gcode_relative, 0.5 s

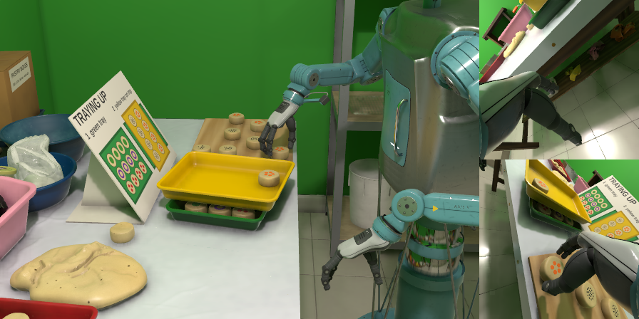R 389 -254 821, 0 0 -100, 83 56 0, 66, tips 15 6 124, 21 88 125, 4 87 125. L 275 240 695, 0 0 -100, -100 0 0, 96, tips 15 12 123, 21 -106 124, 4 -106 125. Base. Camera 560 1309 1449, -3 -92 -39, -100 4 -1

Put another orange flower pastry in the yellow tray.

T1 G91 G1 X0.2 Y0.0 Z-7.3 A0.0 B0.0 C0.0 S59.3
T1 M100 (thumb) -0.2 7.1 0.0
T1 M100 (index) 0.1 -5.8 0.0
T1 M100 (middle) 0.0 -6.2 0.0
